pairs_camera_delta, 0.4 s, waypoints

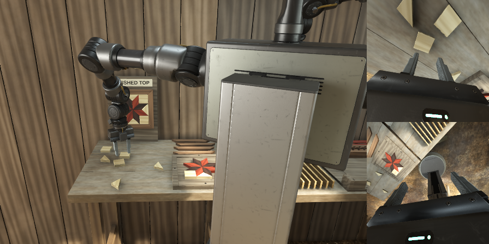R 364 -129 939, -2 94 35, 89 18 -43, 110. L -288 142 1262, 1 93 36, 87 -18 45, 46. Base. Camera 654, 2 -94 -35

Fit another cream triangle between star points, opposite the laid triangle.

R: position x=+0 y=+0 z=+0 | L: position x=-107 y=+4 z=+44 rotation rx=-0.2 ry=-8.5 rz=-1.6 | base forward=+0 left=+0 turn_left=+0.0
